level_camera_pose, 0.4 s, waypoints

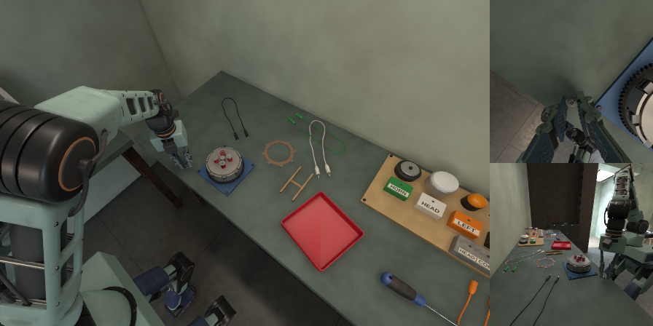R -274 649 421, -1 100 0, 98 1 21, 18. Base. Camera 689, -7 84 53, 100 9 0
R431662355499600500598501521018 B500500500

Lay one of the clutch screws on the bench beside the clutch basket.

R432665355499600500598501521000
